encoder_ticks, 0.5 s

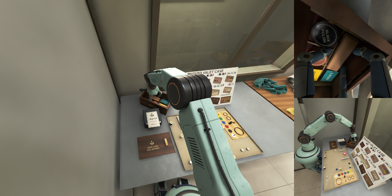R joints -22 47 70 -19 47 58, 619 208 44, 23 -11 -97, 88 -40 26, 62, tips 0 -42 147, 32 19 146, -32 19 146. Torso joints 268. Base. Camera 51 217 665, 66 6 -75, 9 -100 0
1797,2579,2843,1832,2581,2705,62,0,-42,147,32,19,146,-32,19,146,268,0,0,2048

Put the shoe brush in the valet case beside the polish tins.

1793,2560,2835,1842,2610,2691,58,0,-38,146,33,19,146,-33,19,146,268,0,0,2048
